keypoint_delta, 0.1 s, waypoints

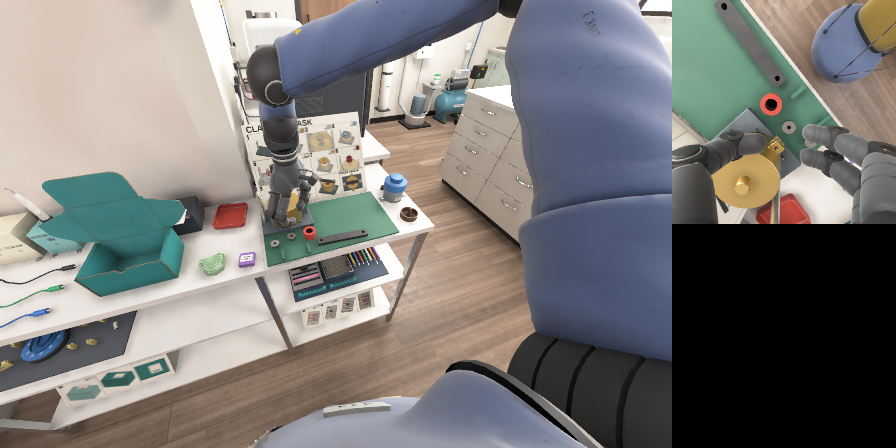R -124 449 489, -1 100 -1, -44 -1 -90, 40, tips 0 -32 158, 15 30 160, -15 30 160. Camera 559, 0 71 71, 100 0 0

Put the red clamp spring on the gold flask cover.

R537553507503499507499500498t500499501i500501500m500500500
